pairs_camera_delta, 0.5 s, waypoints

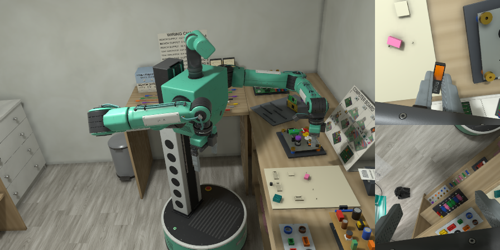R 69 127 1196, 11 85 51, 56 -48 67, 110. L 613 89 1559, 12 85 51, 38 -51 77, 14. Base. Camera 1085, -11 -85 -51

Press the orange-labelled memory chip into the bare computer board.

R: position x=+0 y=+0 z=+0 rotation rx=-0.1 ry=+0.0 rz=+0.1 | L: position x=-9 y=-90 z=+162 rotation rx=+1.8 ry=+11.2 rz=+7.2 grip=-14 | base forward=+0 left=+0 turn_left=+0.0
